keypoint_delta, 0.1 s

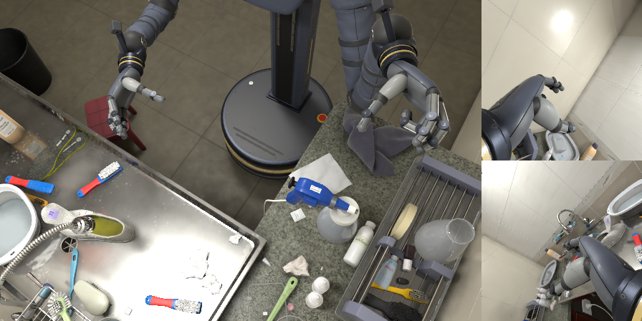R -296 744 448, 65 -1 -76, -76 3 -66, 96, tips 15 -12 123, 21 106 124, 4 106 125, -13 107 122, -28 104 102. L 189 540 272, -56 13 -82, -72 40 56, 79, tips 15 1 124, 24 -91 125, 6 -95 125, -10 -40 66, -21 -39 60. Camera 1029, -8 91 40, 100 8 0

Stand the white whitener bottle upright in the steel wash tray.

R500500500 L507539496526512486496531510t500487500i500512500m500512500r500500500l500500500
